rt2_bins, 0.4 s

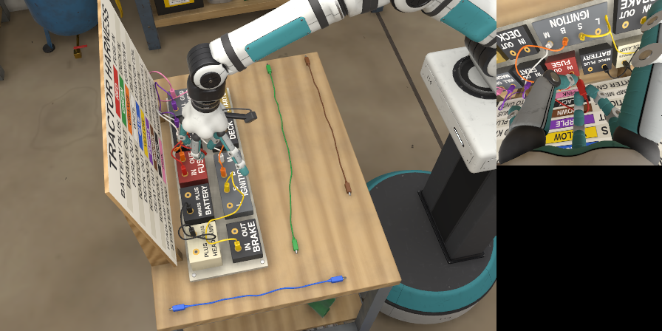R 754 46 203, 15 4 -99, 90 40 15, 21, tips 0 -18 147, 113 -37 129, 12 14 147, -11 14 147, -113 -36 129. Base. Camera 731 747 1171, -6 -55 -84, -98 18 -5

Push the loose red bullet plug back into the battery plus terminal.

0 158 152 95 143 103 85 246 128 128 128 128 128 128 127 128 127 129 128 128 128 128 128 128 128 128
